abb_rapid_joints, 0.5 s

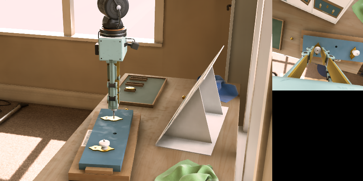R joints -18 35 123 1 21 29, 626 192 126, 0 1 -100, -20 -98 -1, 32. Torso joints 155. Base. Camera 558 -1182 705, 10 92 -37, 99 -10 1
MoveAbsJ [-17.7,35.4,123.3,0.7,21.1,28.6], vmax, fine, tool0;
g_MoveTo 32.2;
Set_torso [155.0];
Set_base [0.0,0.0,0.0];

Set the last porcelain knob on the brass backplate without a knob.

MoveAbsJ [-17.8,36.0,123.5,0.7,20.3,28.7], vmax, fine, tool0;
g_MoveTo 0.3;
Set_base [0.0,0.1,0.0];
